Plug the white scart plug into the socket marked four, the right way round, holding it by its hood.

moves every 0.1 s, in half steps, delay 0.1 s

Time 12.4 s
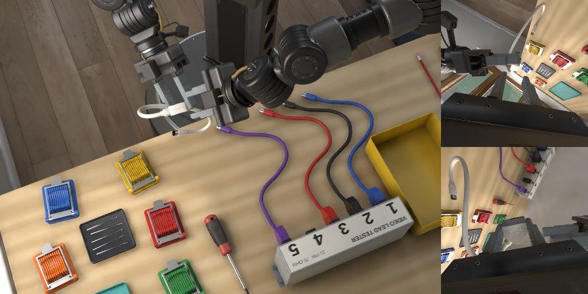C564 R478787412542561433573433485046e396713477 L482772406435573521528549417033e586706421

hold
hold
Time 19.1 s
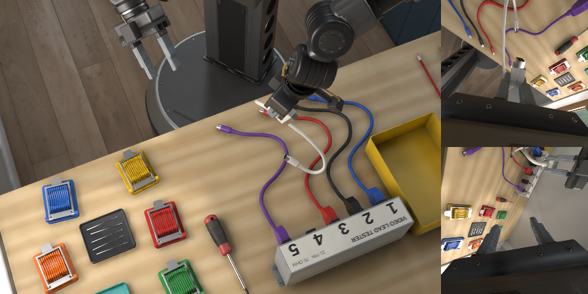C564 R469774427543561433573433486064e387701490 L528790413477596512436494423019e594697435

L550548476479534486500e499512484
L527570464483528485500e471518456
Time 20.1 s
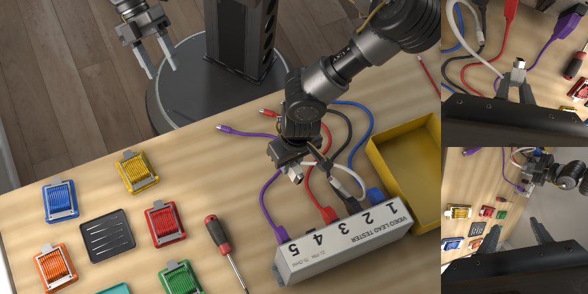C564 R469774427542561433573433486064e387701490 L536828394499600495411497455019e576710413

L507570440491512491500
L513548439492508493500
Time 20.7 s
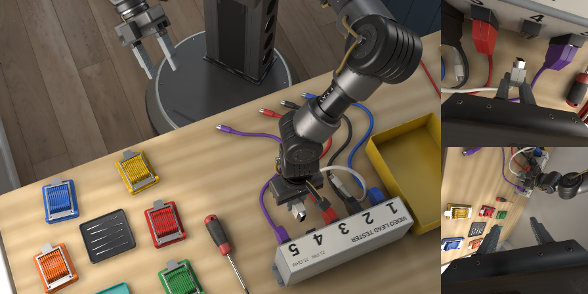C564 R469774427542561433573433486064e387701490 L539841378504600491408500461019e568722404

L512502471
L507502486
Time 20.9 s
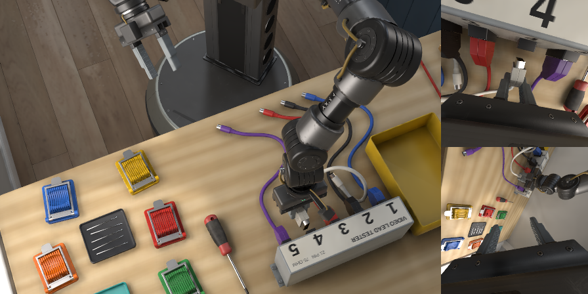C564 R469774426542561433573433486064e387701490 L541842373504600491408500461019e568723404

hold
L500502498
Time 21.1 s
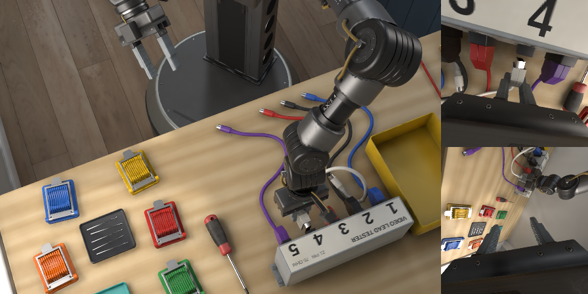C564 R469774427542561433573433486064e387701490 L541842372504600491408500461019e568723404

L500500498
hold
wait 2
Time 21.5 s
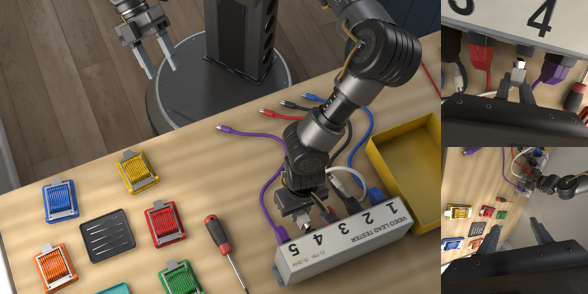C564 R469774427542561433573433486064e387701490 L541842372504599491408500461019e568724404

L502500496496504498500
L502500494494504498500
L503500492494504498500
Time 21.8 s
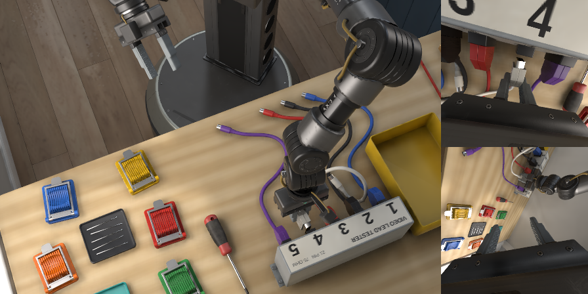C564 R469774427542561433573433486064e387701490 L542842372504599490408500461019e568723404

L503500490
L505500488
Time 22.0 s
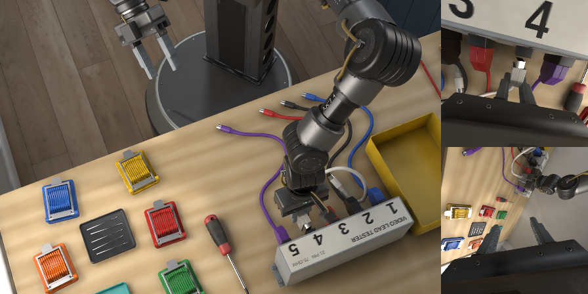C564 R469774427542561433573433486064e387701490 L542842371504599489408500462019e568723404

L507500488
L507500488
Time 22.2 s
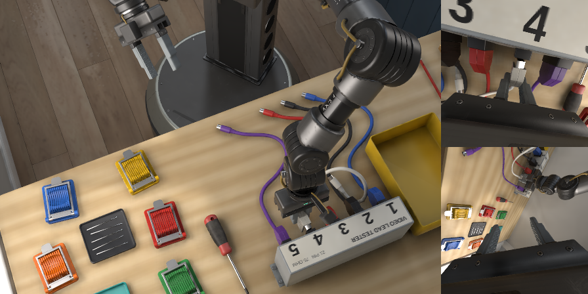C564 R469774427542561433573433486064e387701490 L542842370505599488407500462019e568723404

L505502488
L505500490
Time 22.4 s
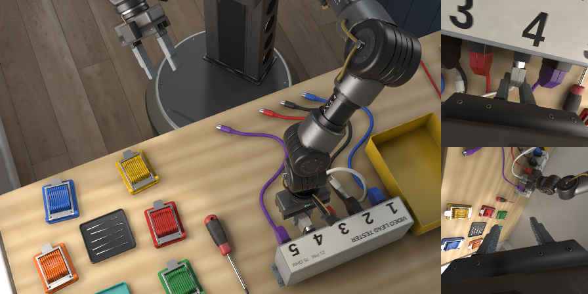C564 R469774427542561433573433486064e387701490 L542842369504599489407500462019e568724404

hold
hold
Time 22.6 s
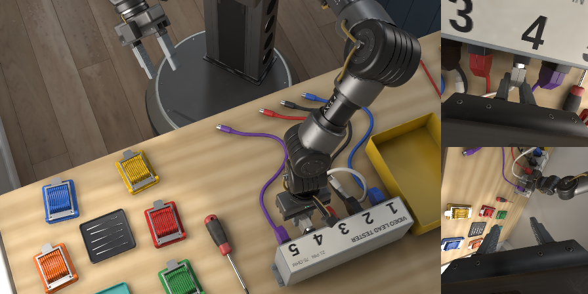C564 R468774427542561433573433486064e387701490 L543842369504599489407500462019e568724403

L505500486
L508500481
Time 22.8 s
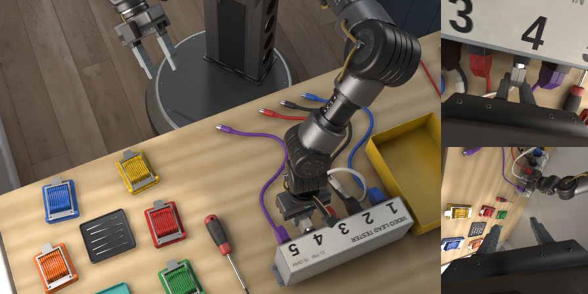C564 R468774427542561433573433486064e387701490 L543842369504599489407500462019e568724403

L510500475
L512500473
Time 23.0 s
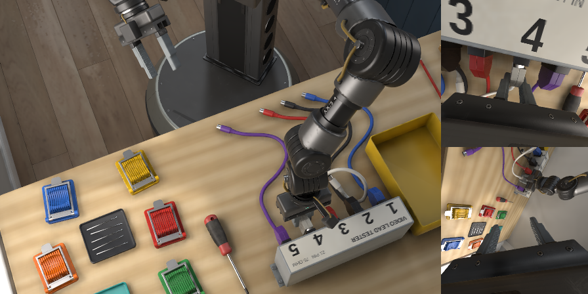C564 R468774427542561433573433486064e387701490 L543842369504599489407500462019e568724403

L512502473
hold
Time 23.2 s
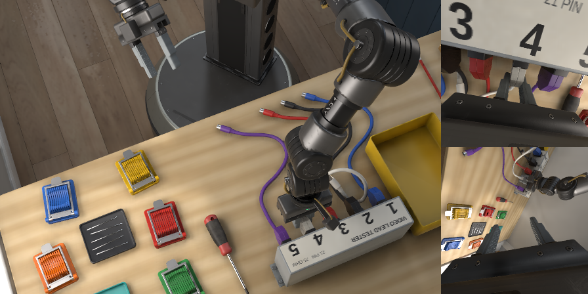C564 R468774427543561433573433486064e387701490 L543842368504599490407500462019e568724403

L510502477
L510502479
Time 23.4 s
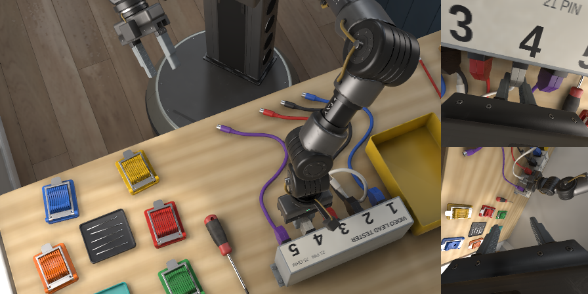C564 R468774427543561433573433486064e387701490 L543842368504599490407500463019e568724403

L507502485
L503502492
L500502498
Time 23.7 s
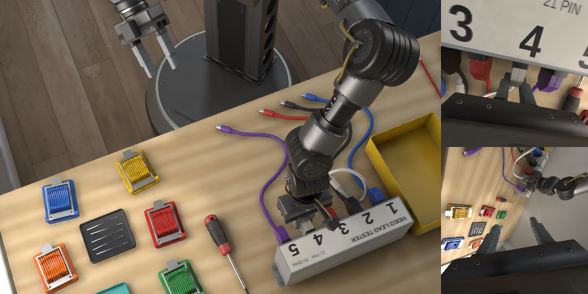C564 R468774427543561433573433486064e387701490 L543842368504599489407500463019e568724403

L500502502
hold
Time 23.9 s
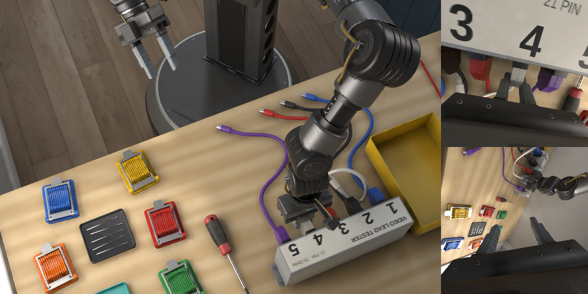C564 R468774427543561433573433486064e387701490 L543842367504599489407500462019e568724403

hold
L502500498
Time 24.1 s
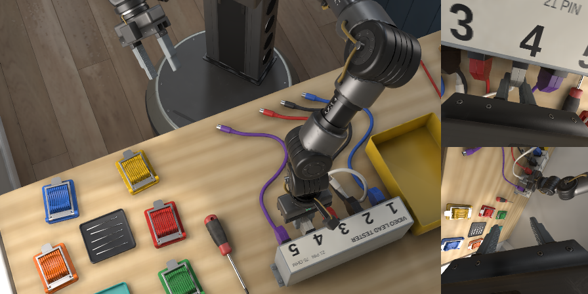C564 R469774426543561433573433486064e387701490 L543842367505599488407500462019e568724403

L502502494500502498517
hold
